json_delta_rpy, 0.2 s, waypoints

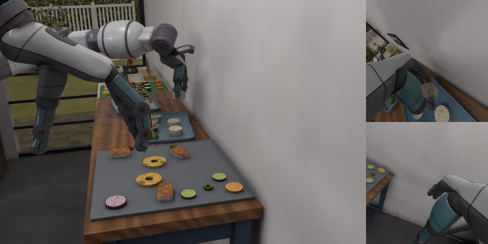R 582 -329 313, 1 0 -100, 100 0 1, 119, tips 21 -14 152, 30 130 154, 6 130 155. L 778 584 145, -1 1 -100, -30 -95 0, 44, tips 21 -25 153, 34 -89 155, 9 -90 155. Camera 679 -805 496, 7 94 -33, 100 -9 -3

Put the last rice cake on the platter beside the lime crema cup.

{"right": {"position": {"x": -0.1, "y": 0.0, "z": -0.8}, "thumb": {"thumb_x": -0.1, "thumb_y": 0.1, "thumb_z": 0.0}, "index": {"index_x": 0.0, "index_y": -0.1, "index_z": 0.0}}, "left": {"position": {"x": -8.6, "y": 48.8, "z": -28.9}, "rotation": {"roll": 0.2, "pitch": -0.1, "yaw": 1.9}, "grip": 0.25, "thumb": {"thumb_x": 0.0, "thumb_y": -3.4, "thumb_z": -0.6}, "index": {"index_x": -0.1, "index_y": 0.9, "index_z": -0.1}, "middle": {"middle_x": 0.0, "middle_y": 3.0, "middle_z": -1.0}}}
